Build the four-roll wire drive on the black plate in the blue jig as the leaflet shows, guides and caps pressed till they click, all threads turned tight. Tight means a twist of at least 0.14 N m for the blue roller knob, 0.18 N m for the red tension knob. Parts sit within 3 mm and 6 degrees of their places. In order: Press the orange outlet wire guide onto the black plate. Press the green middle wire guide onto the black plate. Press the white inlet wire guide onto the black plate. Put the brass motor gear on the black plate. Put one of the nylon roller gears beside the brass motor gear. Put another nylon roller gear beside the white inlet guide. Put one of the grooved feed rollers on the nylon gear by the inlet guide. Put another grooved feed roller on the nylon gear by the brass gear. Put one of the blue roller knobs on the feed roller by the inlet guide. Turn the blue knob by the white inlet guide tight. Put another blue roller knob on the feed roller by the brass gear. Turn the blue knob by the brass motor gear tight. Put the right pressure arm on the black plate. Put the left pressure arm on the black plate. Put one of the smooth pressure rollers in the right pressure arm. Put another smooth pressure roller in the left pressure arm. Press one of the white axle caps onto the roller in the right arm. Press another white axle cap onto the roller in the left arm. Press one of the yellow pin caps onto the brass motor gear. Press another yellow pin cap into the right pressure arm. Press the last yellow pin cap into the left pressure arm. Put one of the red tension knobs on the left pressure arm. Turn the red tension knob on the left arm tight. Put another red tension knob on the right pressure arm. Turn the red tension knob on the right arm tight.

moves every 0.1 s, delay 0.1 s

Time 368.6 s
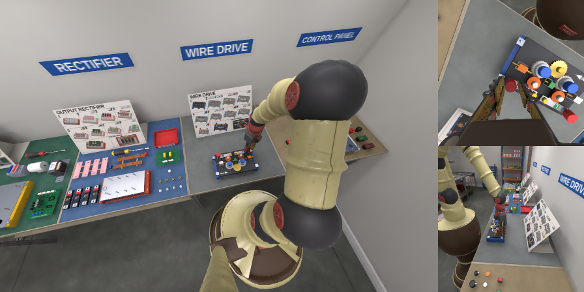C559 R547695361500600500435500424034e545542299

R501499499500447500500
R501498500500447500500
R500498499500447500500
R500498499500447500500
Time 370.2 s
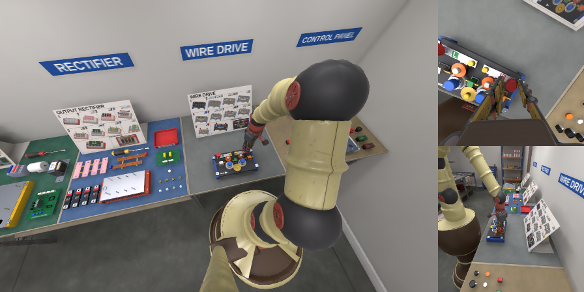C559 R547695361500600500569500572034e545541298

R501499500500447500500
R501499499501447500500
R500499499501447500500
R500498499500447500500
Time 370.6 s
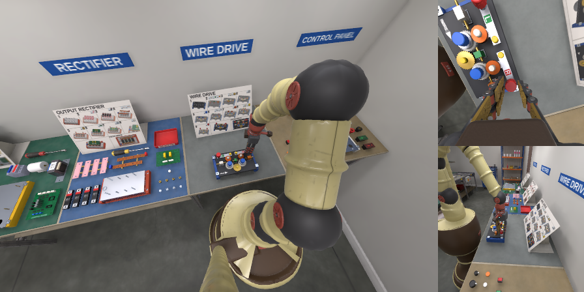C559 R547695361500600500499500600034e545542298

R500498499500447499500
R500499499500447500500
R500499499500448500500
R501498500500451500500
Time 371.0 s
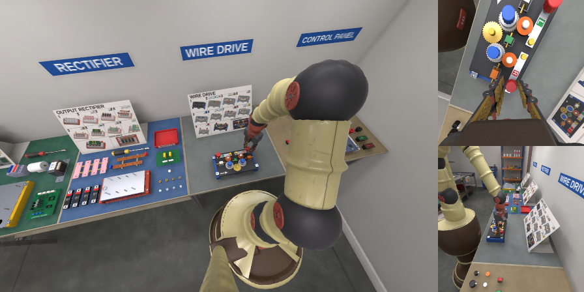C559 R547695361500600500429500571034e545542298

R501498499501458500500
R501499499501470500500
R500499499500485500500
hold
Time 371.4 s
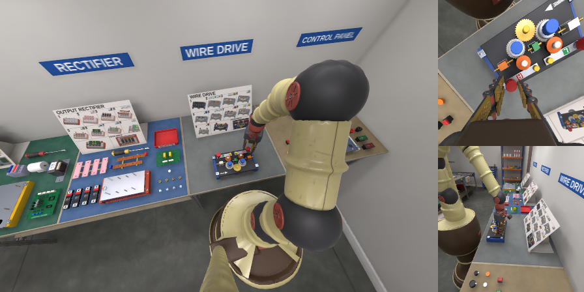C559 R547695361500600501403500525034e545541298

hold
hold
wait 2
R501499498
hold
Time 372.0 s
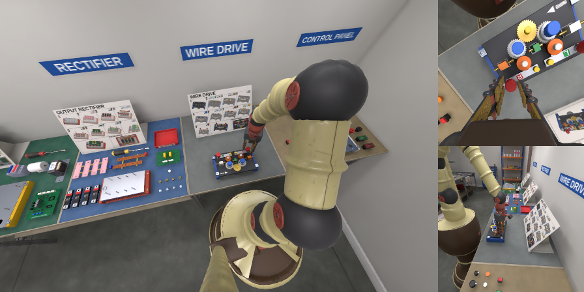C559 R547695361500600500403500524034e545542298

R501498499
R501498499
hold
R501499499500500500484
hold
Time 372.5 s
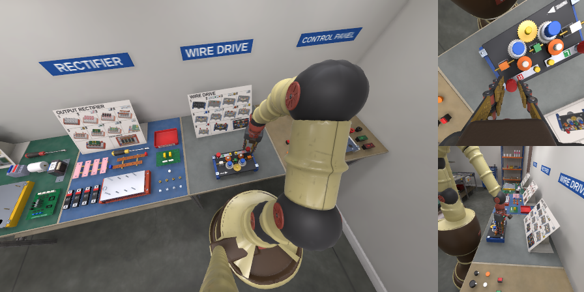C559 R547695361500600500403500524034e545542298

hold
hold
hold
hold
hold
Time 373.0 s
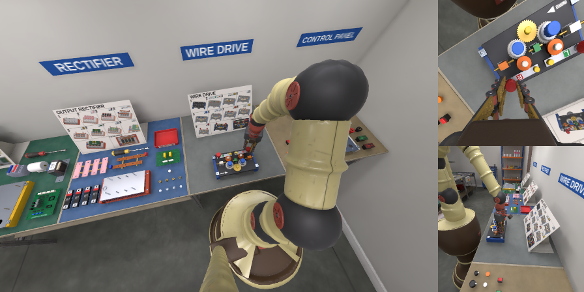C559 R547695361500600500403500524026e546542298

hold
hold
R501498499500510500500
R501498499500523500500
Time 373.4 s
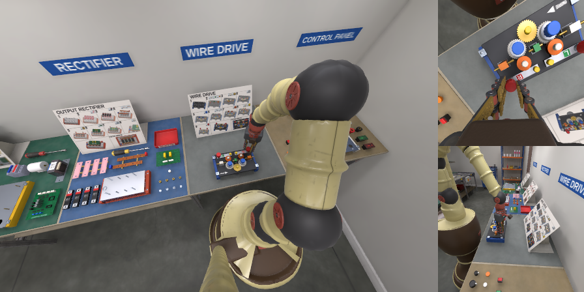C559 R547695361500600500403500525025e546542298

R501498499500537500500
R501498499500547500500
R501498499500552500500
R502498498500553500500
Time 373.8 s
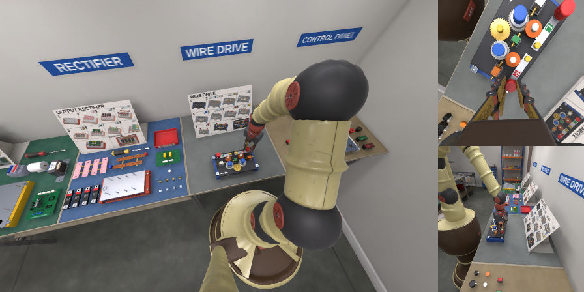C559 R547695361500600500432500573025e546542298

R502498498500553500500
R502498498500553500500
R501498498500553500500
R501498498500553500500
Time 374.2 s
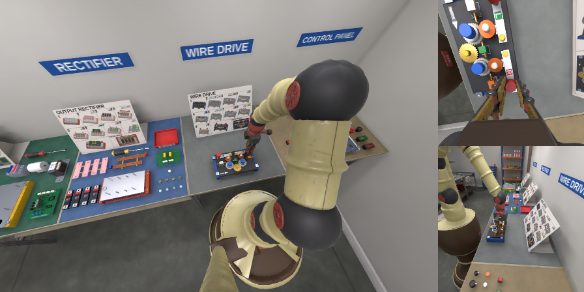C559 R547695361500600500502500600025e546542298

R501498498500553500500
R501498498500553500500
R501498498500553500500
R501498498500553500500
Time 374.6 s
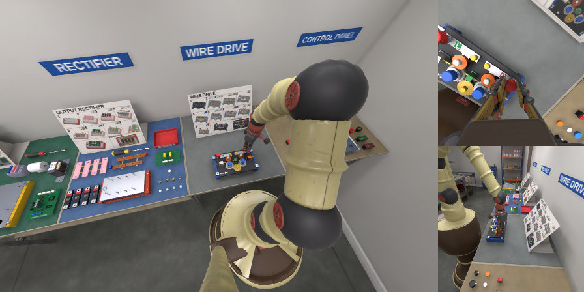C559 R547695361500600500571500570025e545542298

R501498498500553500500
R501498498500553500500
R501498498500553500500
R501498498500553500500
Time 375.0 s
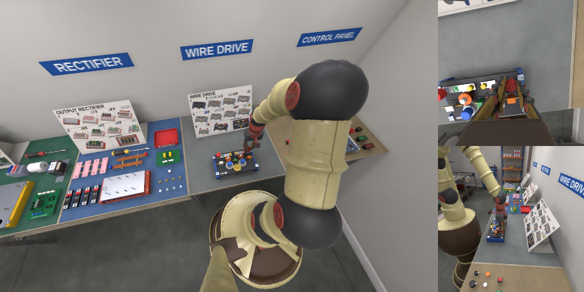C559 R547695361500600500600500501025e546542298

R501498498500553500500
R501498498500553500500
R501498498500553500500
R501498498500553500500
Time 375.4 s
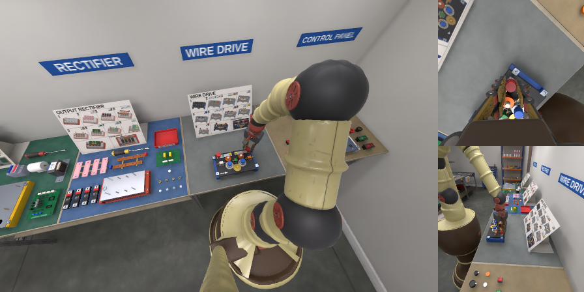C559 R547695361500600500572500431025e546542298

R501498498500553500500
R500498498500553500500
R501498499500553500500
R501498499500553500500
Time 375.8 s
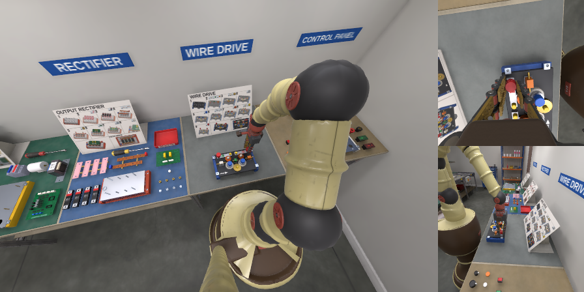C559 R547695361500600500504500400025e546542298

R501498499500553500500
R501498499500553500500
R501498499500553500500
R501498499500552500500
